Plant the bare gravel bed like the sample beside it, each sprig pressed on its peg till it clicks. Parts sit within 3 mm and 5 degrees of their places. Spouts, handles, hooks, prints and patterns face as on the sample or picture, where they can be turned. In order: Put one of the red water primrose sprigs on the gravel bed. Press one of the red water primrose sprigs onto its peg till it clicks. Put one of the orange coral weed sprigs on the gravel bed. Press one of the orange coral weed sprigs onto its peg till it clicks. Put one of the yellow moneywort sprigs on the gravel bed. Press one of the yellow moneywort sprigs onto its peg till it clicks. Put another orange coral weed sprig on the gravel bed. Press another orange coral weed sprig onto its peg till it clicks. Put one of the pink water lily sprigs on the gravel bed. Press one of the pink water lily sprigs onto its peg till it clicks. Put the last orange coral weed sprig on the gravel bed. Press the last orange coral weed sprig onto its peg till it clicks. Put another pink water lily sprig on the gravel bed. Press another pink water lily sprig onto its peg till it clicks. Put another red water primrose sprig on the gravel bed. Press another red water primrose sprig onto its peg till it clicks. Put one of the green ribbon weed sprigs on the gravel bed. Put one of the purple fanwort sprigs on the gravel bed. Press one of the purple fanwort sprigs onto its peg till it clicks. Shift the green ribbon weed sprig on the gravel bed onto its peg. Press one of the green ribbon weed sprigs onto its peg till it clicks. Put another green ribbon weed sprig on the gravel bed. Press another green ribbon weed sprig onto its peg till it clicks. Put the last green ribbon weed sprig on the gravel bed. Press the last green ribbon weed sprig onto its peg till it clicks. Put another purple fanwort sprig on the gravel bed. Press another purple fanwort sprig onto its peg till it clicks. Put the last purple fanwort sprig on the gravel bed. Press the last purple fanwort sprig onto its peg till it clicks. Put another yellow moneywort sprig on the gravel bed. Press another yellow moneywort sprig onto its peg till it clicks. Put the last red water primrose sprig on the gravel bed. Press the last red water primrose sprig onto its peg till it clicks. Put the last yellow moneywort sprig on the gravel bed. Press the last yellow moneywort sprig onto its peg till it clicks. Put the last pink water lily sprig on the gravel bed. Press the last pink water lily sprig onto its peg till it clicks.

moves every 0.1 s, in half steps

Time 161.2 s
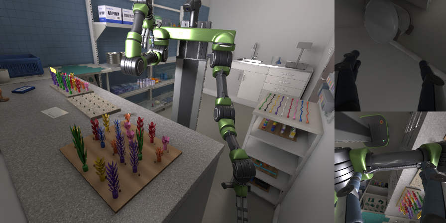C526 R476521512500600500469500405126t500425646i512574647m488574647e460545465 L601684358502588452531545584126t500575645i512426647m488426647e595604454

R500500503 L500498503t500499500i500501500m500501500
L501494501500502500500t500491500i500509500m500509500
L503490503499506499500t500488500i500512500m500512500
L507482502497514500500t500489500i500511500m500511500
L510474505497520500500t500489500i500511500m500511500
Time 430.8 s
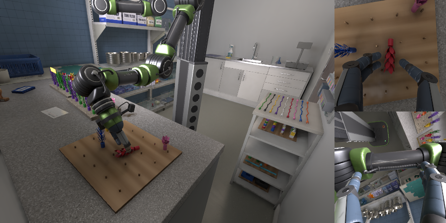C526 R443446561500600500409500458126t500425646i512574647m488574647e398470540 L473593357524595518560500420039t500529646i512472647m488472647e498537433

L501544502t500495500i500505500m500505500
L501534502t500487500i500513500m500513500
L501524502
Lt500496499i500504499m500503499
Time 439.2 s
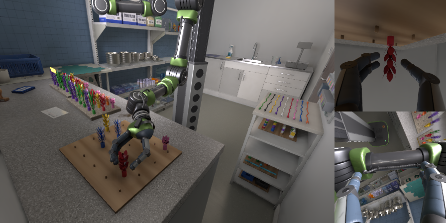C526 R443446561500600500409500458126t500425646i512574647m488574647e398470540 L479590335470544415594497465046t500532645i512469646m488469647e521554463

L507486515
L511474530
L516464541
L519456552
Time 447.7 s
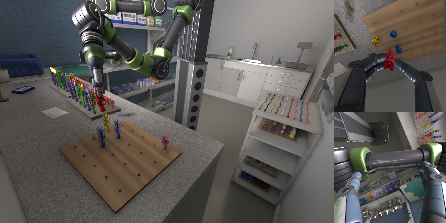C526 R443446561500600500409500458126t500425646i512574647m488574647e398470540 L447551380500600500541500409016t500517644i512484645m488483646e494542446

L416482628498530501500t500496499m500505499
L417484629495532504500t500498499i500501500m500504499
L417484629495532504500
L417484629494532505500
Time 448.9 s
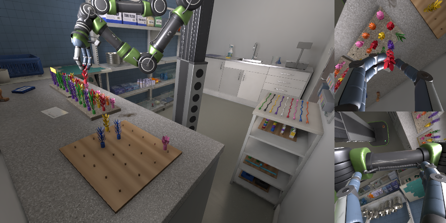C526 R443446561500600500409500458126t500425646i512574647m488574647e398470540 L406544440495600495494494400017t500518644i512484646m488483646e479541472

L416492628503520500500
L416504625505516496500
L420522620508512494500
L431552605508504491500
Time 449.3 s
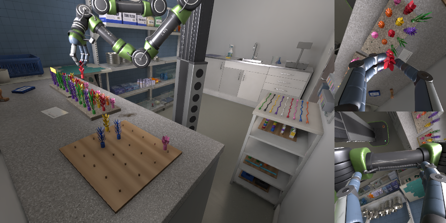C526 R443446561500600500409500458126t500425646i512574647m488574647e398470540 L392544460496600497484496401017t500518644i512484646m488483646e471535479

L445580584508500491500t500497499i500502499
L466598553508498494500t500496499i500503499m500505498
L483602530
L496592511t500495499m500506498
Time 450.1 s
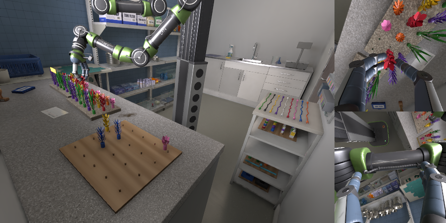C526 R443446561500600500409500458126t500425646i512574647m488574647e398470540 L385569471501600501484501401018t500518645i512484646m488483646e471535483

L503514500t500496499
hold
hold
hold
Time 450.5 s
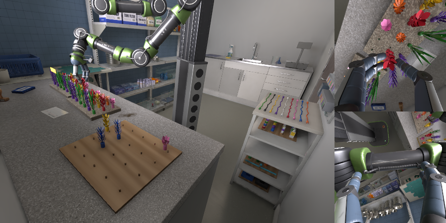C526 R443446561500600500409500458126t500425646i512574647m488574647e398470540 L385571471500600501484501401019t500519646i512483646m488482647e471535483

hold
hold
L503500497
L505500496
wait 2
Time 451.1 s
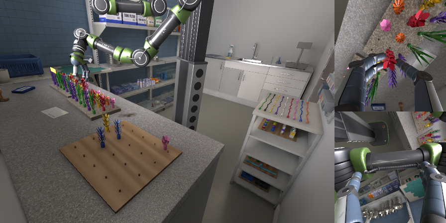C526 R443446561500600500409500458126t500425646i512574647m488574647e398470540 L385571471500600501484501401020t500519646i512483647m488482647e471536483

hold
hold
L504508499493500501500
L503520500488500502500
L503532500
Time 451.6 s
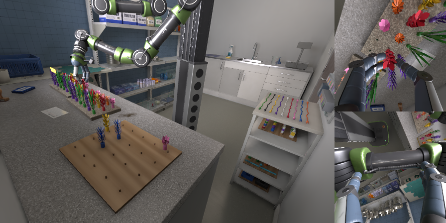C526 R443446561500600500409500458126t500425646i512574647m488574647e398470540 L385573471500600498484498401020t500519646i512483647m488482647e472536483

L503538500494500502500
L504536499
L504530499498500501500
L503522500
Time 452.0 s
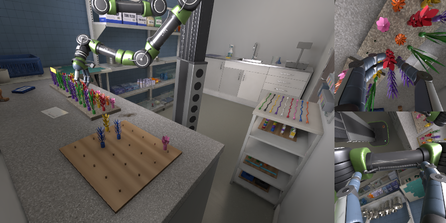C526 R443446561500600500409500458126t500425646i512574647m488574647e398470540 L385578471499600496484496401020t500519646i512483647m488482647e473537484

L502516499
L503510500
hold
hold
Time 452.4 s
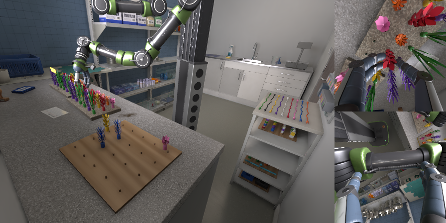C526 R443446561500600500409500458126t500425646i512574647m488574647e398470540 L385580471499600496484496401020t500519646i512483647m488482647e474537484

hold
hold
L502500499t500498499i500501499m500502499
Lt500501500i500501500m500501500
L501500502t500501500i500499500m500499500
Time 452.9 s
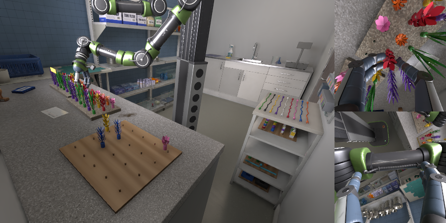C526 R443446561500600500409500458126t500425646i512574647m488574647e398470540 L385580471499600496484496401022t500520646i512482647m488481647e474537484

L503498500t500503500i500497500m500497500
L503486500t500504500i500495500m500496500
L503472500t500504500i500495500m500495500
L503460500m500497500
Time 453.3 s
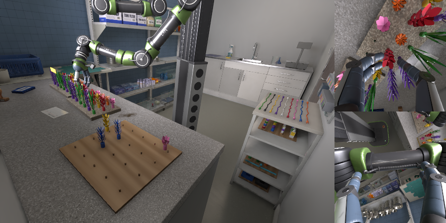C526 R443446561500600500409500458126t500425646i512574647m488574647e398470540 L385578471499600496484496401030t500524646i512478647m488477647e473537484

L503456500503500500500t500495500i500505500m500506500
L502464499i500505500m500506500
L502474499504500499500t500494500i500505500m500506500
L503484497504500499500t500494500i500505500m500506500
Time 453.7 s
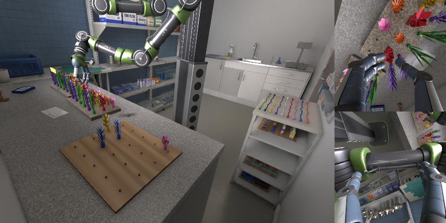C526 R443446561500600500409500458126t500425646i512574647m488574647e398470540 L385573471500600497484497401019t500519646i512482647m488483647e472536484

L503490497506500498500t500494500i500505500m500506500
L503494497504500499500t500494500i500505500m500506500
Lt500494500i500505500m500506500
L503500500t500494500i500505500m500506500
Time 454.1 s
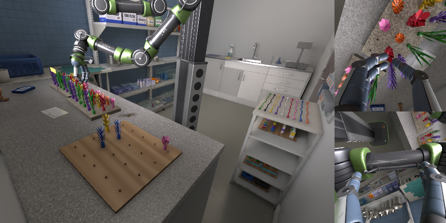C526 R443446561500600500409500458126t500425646i512574647m488574647e398470540 L385572471500600500484500401006t500512646i512488647m488489647e472536483

L503504500t500494500i500505500m500506500
L503506500t500494500i500505500m500506500
L503508500i500505500
L503508500t500497499i500502499m500503499
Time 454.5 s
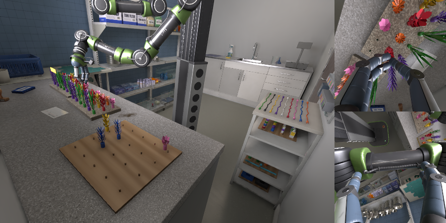C526 R443446561500600500409500458126t500425646i512574647m488574647e398470540 L385573471500600500484500401000t500506646i512493647m488495648e472536483

L503510500t500496498i500503499m500504498
L503514500t500495498i500504499m500504498
L503518500t500494497i500505498m500505497
L504522502t500496498i500503499m500503498
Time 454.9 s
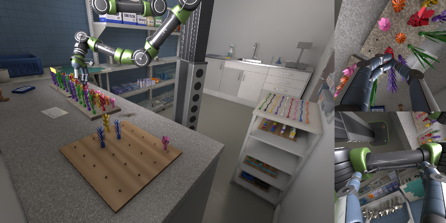C526 R443446561500600500409500458126t500425646i512574647m488574647e398470540 L385575471500600500484499401000t500504645i512495646m488496646e472536483

L505528503t500494497i500504498m500505498
L505528503t500490496i500507497m500508497
Lt500490496
hold
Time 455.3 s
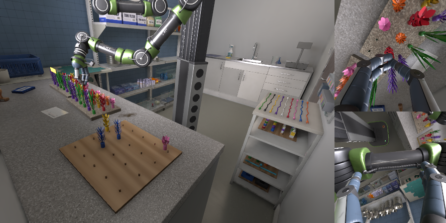C526 R443446561500600500409500458126t500425646i512574647m488574647e398470540 L385575471499600499484499401000t500504644i512496645m488497646e472536483

hold
L504510502t500494497i500503498m500505498
L504492502t500505500i500494500m500495500
L506470501t500518501i500484501m500485501
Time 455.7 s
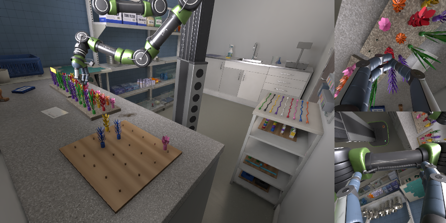C526 R443446561500600500409500458126t500425646i512574647m488574647e398470540 L385575471500600500484500401000t500505644i512494645m488495645e472536483

L511446494t500521502i500480502m500485501
L525424474t500517501i500484501m500483501
L545420451
L565434421
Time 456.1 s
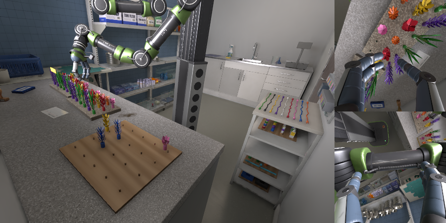C526 R443446562500600500409500458126t500425646i512574647m488574647e398470540 L388564467500600500484500401031t500525645i512476646m488477647e473537482

L580454399500498500500
L589478384
L593494377m500499500
L595504376500498500500
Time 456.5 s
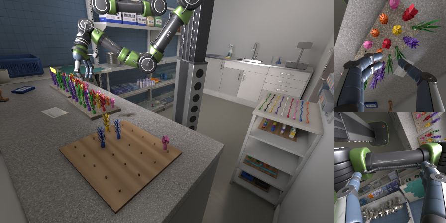C526 R443446561500600500409500458126t500425646i512574647m488574647e398470540 L402561449500600500485500401033t500525645i512475646m488476647e480542475

L596508378
L596508378
L598510379499498498500
L596510378
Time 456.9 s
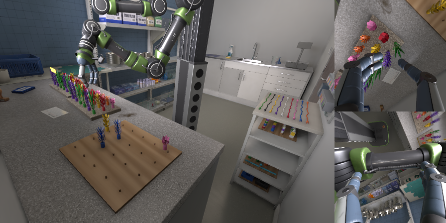C526 R443446561500600500409500458126t500425646i512574647m488574647e398470540 L416562429500600500486500401033t500525645i512475646m488475647e491547469

L596510378499496498500
L593508377
L595510379
L593510383
